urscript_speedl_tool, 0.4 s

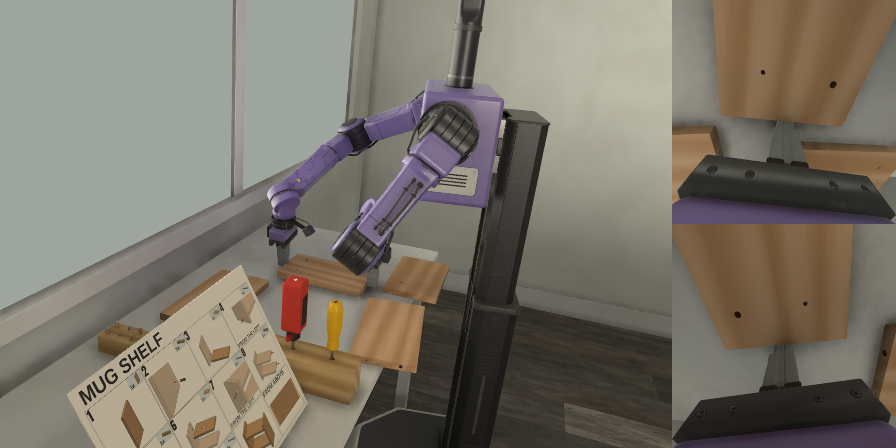R -107 674 1507, 2 99 14, -34 14 -93, 0. L 155 677 1413, 7 99 12, 34 -14 93, 0. Base. Camera 1458, 3 34 94, 100 -7 0

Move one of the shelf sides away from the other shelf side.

speedl(in_tool([-0.075, -0.058, -0.039, -0.01, 0.07, 0.48]), a=5) # right
rq_move(255) # right
speedl(in_tool([0.088, -0.064, -0.057, 0.01, -0.06, 0.46]), a=5) # left
rq_move(255) # left
set_base([0.000, 0.000, 0.000])
